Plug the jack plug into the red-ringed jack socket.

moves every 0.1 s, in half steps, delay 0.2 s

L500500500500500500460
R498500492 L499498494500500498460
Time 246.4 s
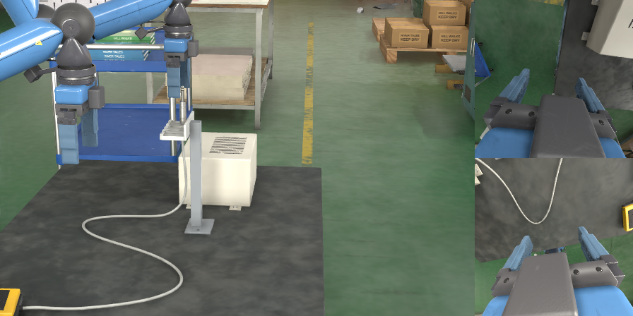C518 R432614591500600500485500401094e356579583 L469614711500600500485500401094e392572695

R497498478500500498500 L498496482499500494460
R494498460499500494500 L497494462499500488460
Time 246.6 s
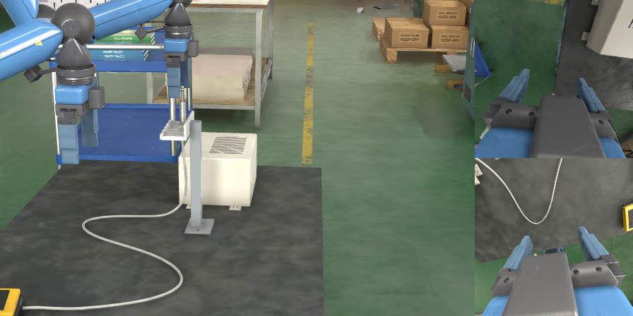C518 R432614590500600500485500401094e356579583 L469614711500600500485500401086e392572695

R492500440500500490500 L495492439499498480466
R491500438500500492500 L493488419497498472500
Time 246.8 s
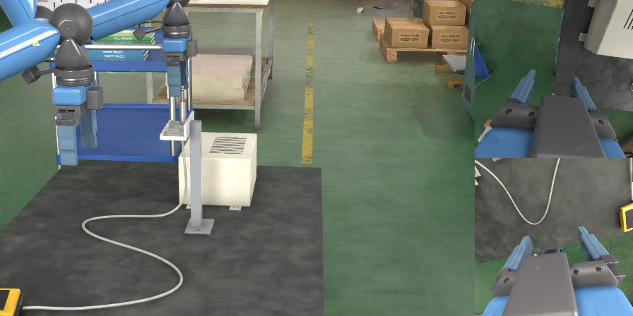C518 R432614586502600500485500401094e354579582 L468614707505600499485500401057e389574694

R493500454499500494500 L493484403496498466500
R498498474 L493484395495498464500
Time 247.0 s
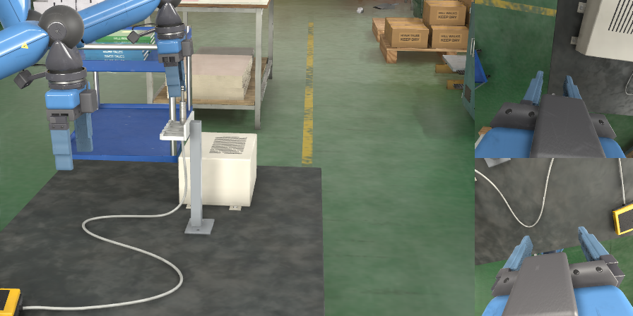C518 R431614579505600500485501401094e351579581 L468613698515599499486501401038e382576691

L492484393495498464500
R500500500 L492484393495498462500
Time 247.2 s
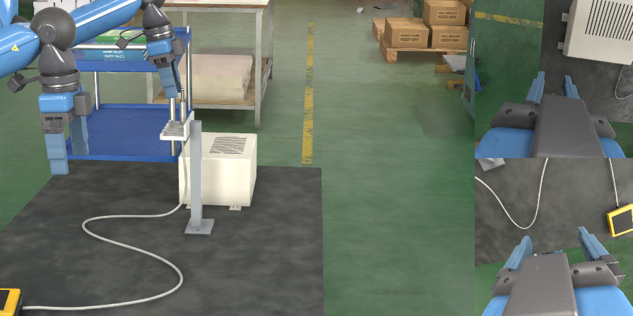C518 R430614576507600499485500401094e351580580 L467611687529596498487501401038e374578688

L494482392495498462500
L492482391495498462500
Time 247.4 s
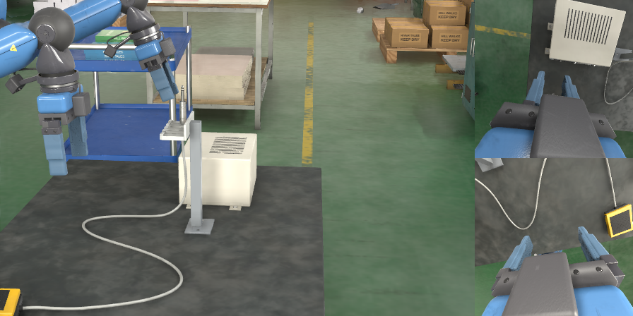C518 R431614575507600499485500401094e351580580 L466609675542591496488502401038e366580686

L492480391495498462500
L492480391495498462500
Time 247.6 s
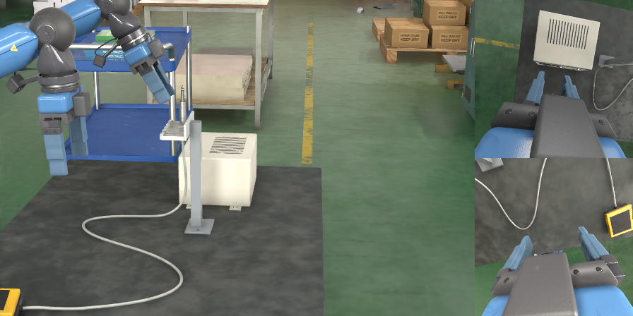C518 R430614576507600499485500401094e351580580 L465606660557582495489502401038e359580686

L492480391495500462500
L492480393495500462500
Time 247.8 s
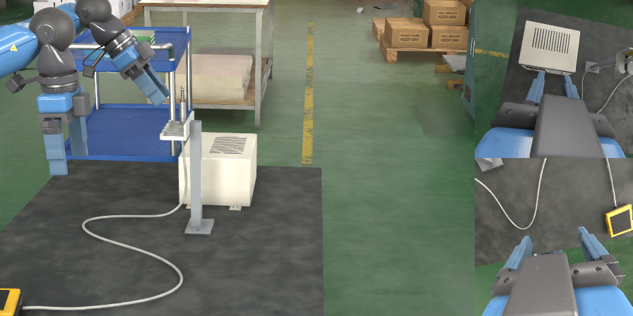C518 R430614576507600499485500401094e351580580 L464604650566575495490502400038e356580687

L493480395495498464500
L490480401494498466500
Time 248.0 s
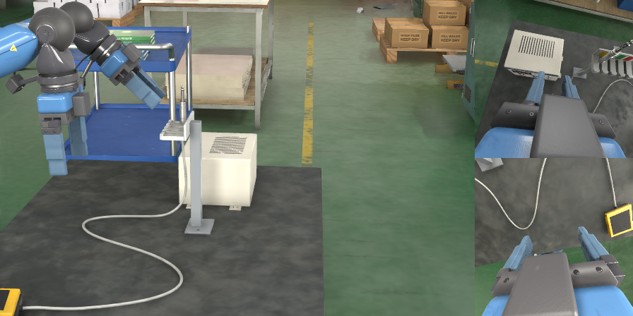C518 R430614576507600499485500401094e351580580 L463602636578562494491501400038e355580688

L489482414495500470500
L493488436497500478500
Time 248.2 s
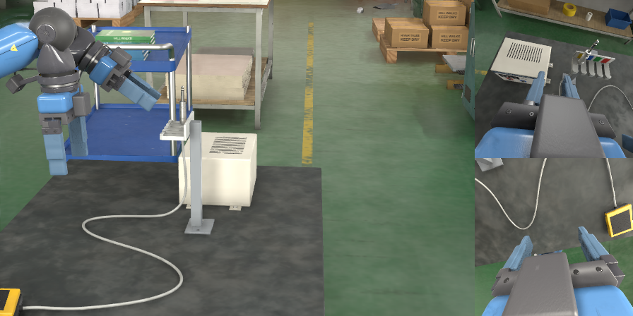C518 R430614576507600499485500401094e351580580 L461600625585552494492500400038e356580687

L496492460499500486500
L498496482
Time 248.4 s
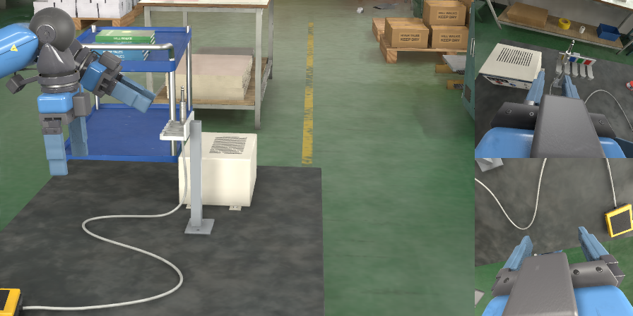C518 R430614576507600499485500401094e351580580 L461598620588546493492500400038e358580685

L499498494500500498500
hold
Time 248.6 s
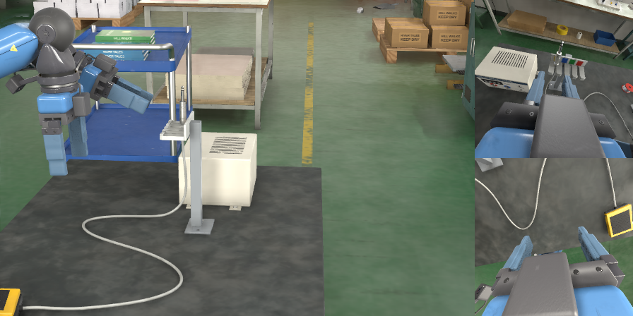C518 R430614576507600499485500401094e351580580 L461598617590544493492500400038e358580684

hold
hold
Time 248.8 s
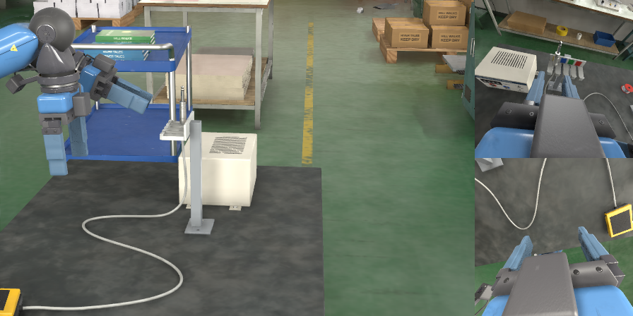C518 R430614576507600499485500401094e351580580 L461598617590544493493500400038e358580684

L504500499499500496500
L508500500500500492500
L512500499498500484500
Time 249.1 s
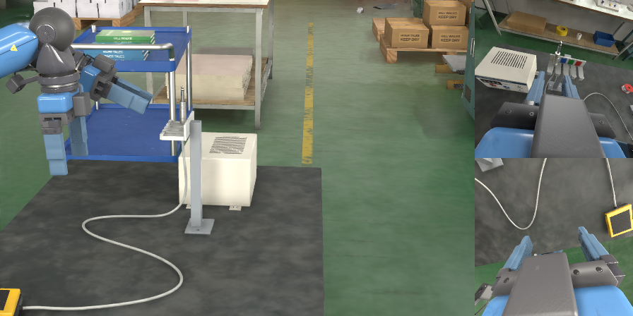C518 R430614576507600499485500401094e351580580 L461598617590543493493500400038e358580684

L516500498498500476500
L520498499499500469500
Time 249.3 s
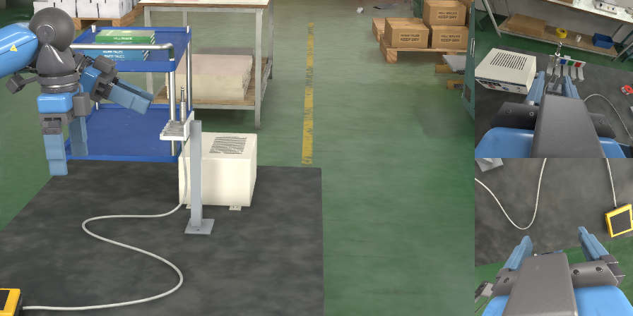C518 R430614576507600499485500401094e351580580 L462598617592539493493500400038e358580684

L524498496498500466500
L524498496497500462500
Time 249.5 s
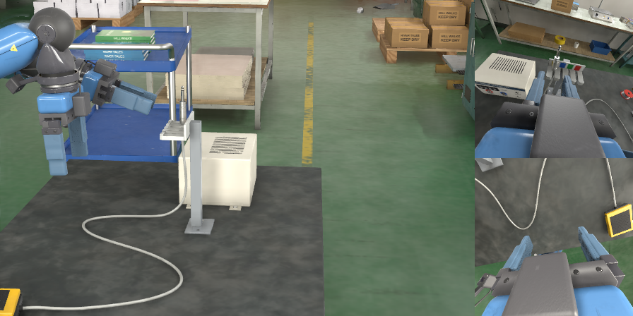C518 R430614576507600499485500401094e351580580 L465598617596527493493500400038e358580684

L524498496497502462500
L524500496497502464500
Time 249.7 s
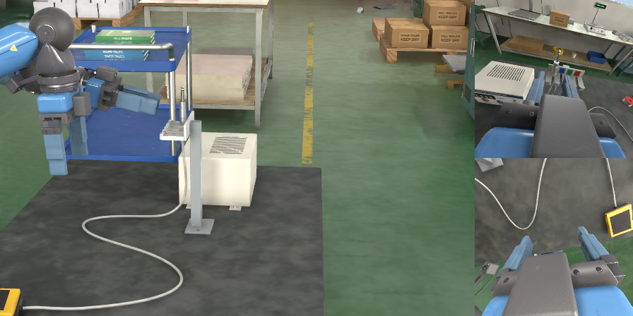C518 R430614576507600499485500401094e351580580 L467598617599512493493500400038e359580682

L526500496498500466500
L528500495498500474500
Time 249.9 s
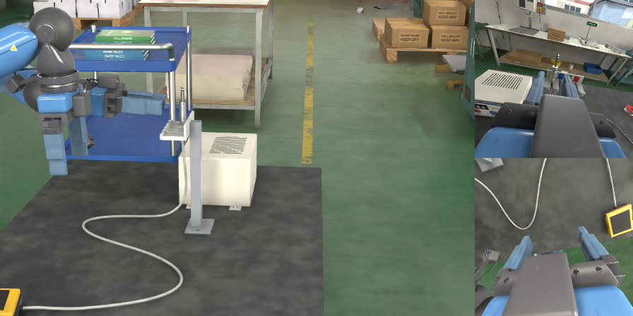C518 R430614576507600499485500401094e351580580 L470598616600499492492500400038e361580680

L530500495498502482500
L530502497499500488500
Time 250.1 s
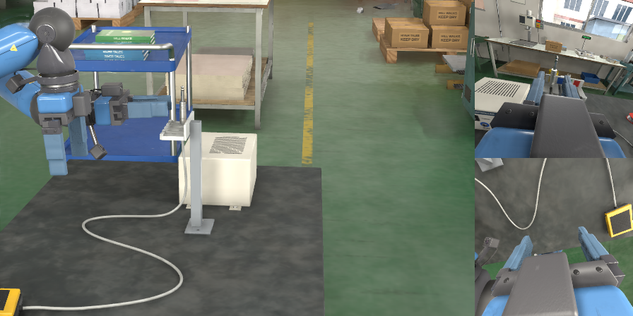C518 R430614576507600499485500401094e351580580 L472598616599490492492500400038e365579677

L528504497
L520502499
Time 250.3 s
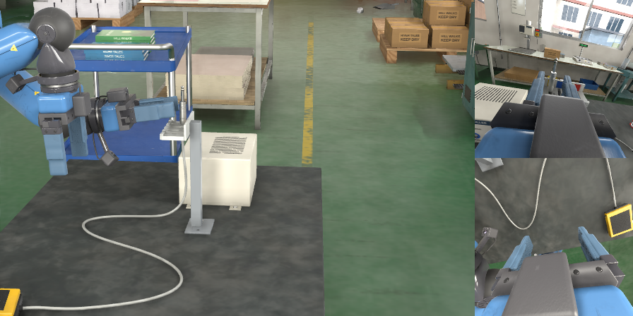C518 R430614576507600499485500401094e351580580 L476598615598484492492500400038e368578674

L512500499
hold
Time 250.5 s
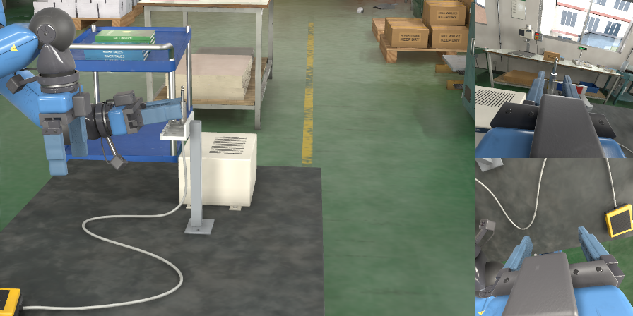C518 R431614576507600499485500401094e351580580 L479599615598482492492500400038e370578672

L502500500
hold
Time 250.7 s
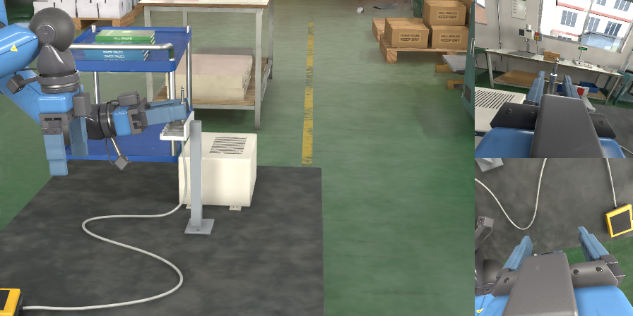C518 R430614576507600499485500401094e351580580 L480599615598483492492500400038e371578672

hold
hold
L500500500500500500463
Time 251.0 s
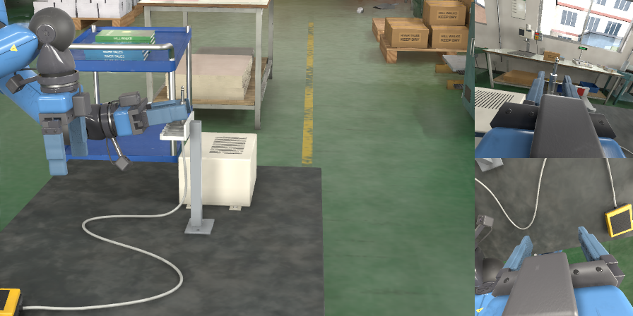C518 R430614576507600499485500401094e351580580 L480599615598483492492500400038e371577672

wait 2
L498498500
hold
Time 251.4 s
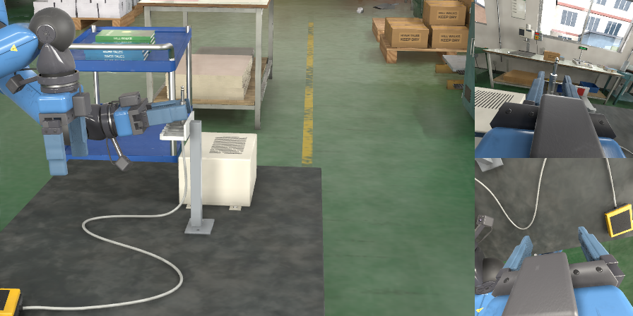C518 R430614576507600499485500401094e351580580 L480599615598483492492500400032e371577672

hold
hold
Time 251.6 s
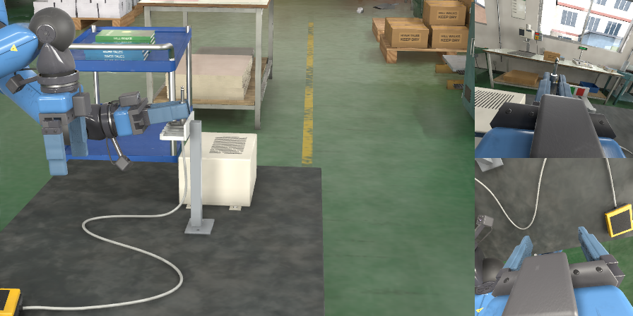C518 R430614576507600499485500401094e351580580 L480599615598483492492500400012e371578672

hold
hold
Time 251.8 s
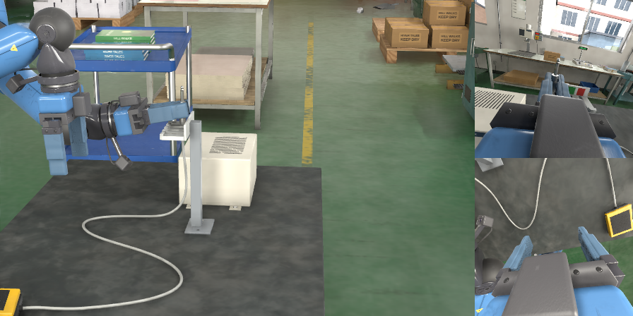C518 R430614576507600499485500401094e351580580 L480599615598483492492500400012e371578672

L498496500
L492492500
L482488500
L468490504
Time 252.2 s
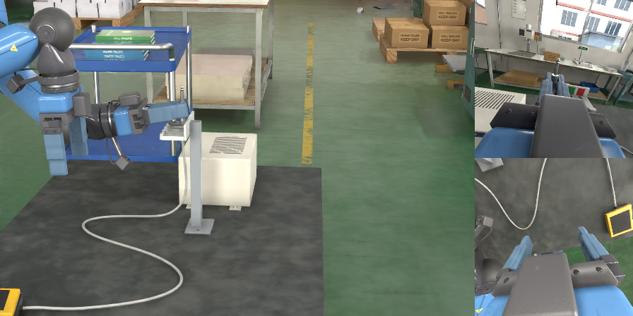C518 R431614576507600499485500401094e351580580 L479598615598483492492500400012e370578672

L455496509499500504500
L450504514500500510500
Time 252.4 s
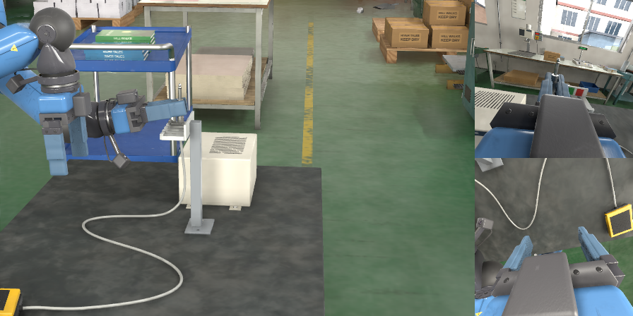C518 R431614576506600499485500401094e351580580 L477597615598483492492500400012e367578675

L449516521502500518500
L458528529502500524500
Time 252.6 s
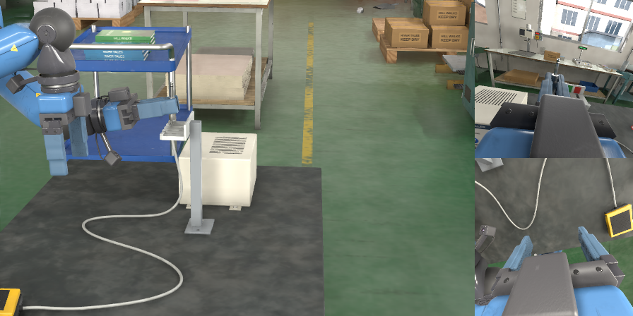C518 R430614576507600499485500401094e351580580 L471598617599487492492500400012e363580679

L466540537501500531500
L473546540503500536500
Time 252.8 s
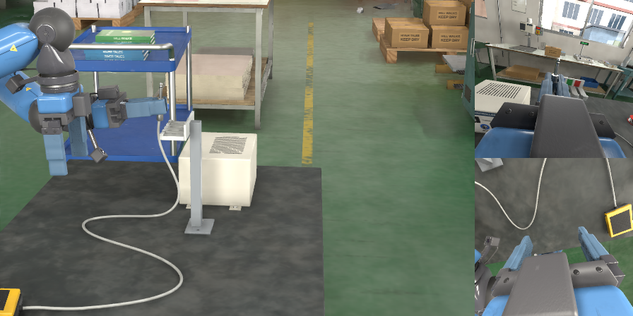C518 R430614575507600499485500401094e351580580 L467600619599494492492500400012e358580684

L477546541503500538500
L481546540503500538500
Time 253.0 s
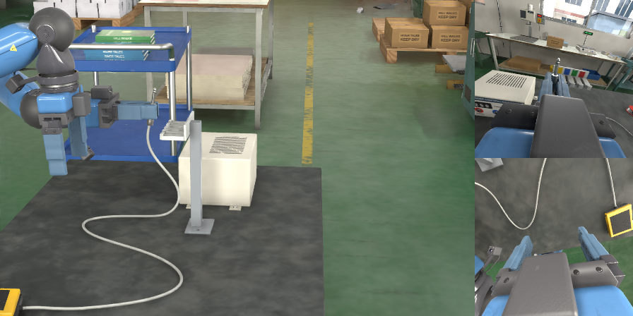C518 R430614576507600499485500401094e351580580 L463605623599506492492500400012e354580689

L483548539503500538500
L487548538503500538500
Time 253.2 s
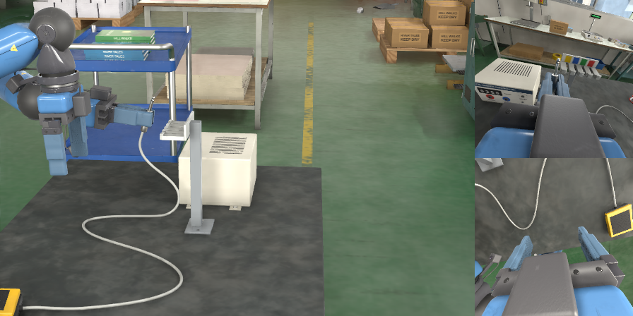C518 R430614576507600499485500401094e351580580 L461610628597521492492500400012e351580692

L491546537503500538500
L491548539503500538500
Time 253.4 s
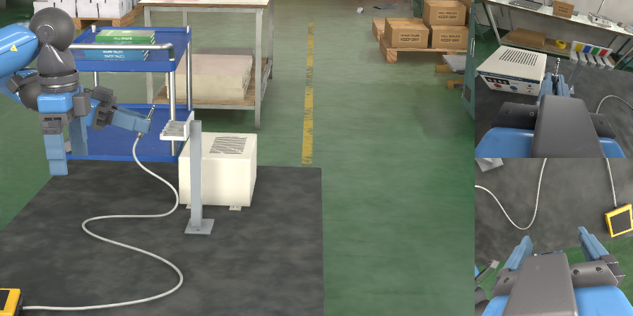C518 R430614576507600499485500401094e351580580 L459615632593535492492500400012e349580694

L491548539503500538500
L493546539503500538500
